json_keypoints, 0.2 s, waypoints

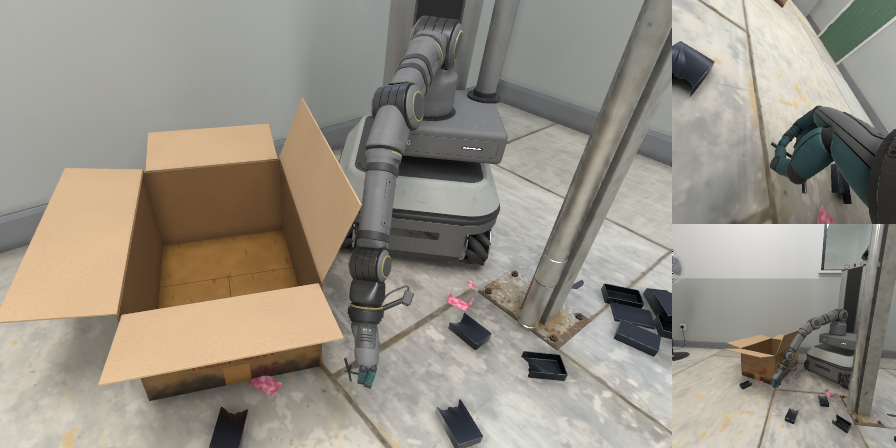R 645 -71 67, 2 1 -100, 100 2 2, 0, tips 15 31 90, 16 43 92, 5 38 54. Camera 1143 -77 784, -80 -10 -59, -15 99 3
{"arm": {"points": [643.1, -72.4, 187.4, 635.1, -71.0, 67.3, 655.1, -70.5, 67.6], "thumb": [14.6, 31.4, 90.5], "index": [16.0, 42.5, 91.8], "middle": [5.4, 37.7, 54.3]}}

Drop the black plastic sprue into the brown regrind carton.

{"arm": {"points": [644.9, -70.4, 190.5, 636.9, -68.7, 70.4, 656.9, -68.3, 70.7], "thumb": [15.4, 35.0, 88.0], "index": [17.1, 39.3, 89.0], "middle": [5.4, 37.7, 54.2]}}
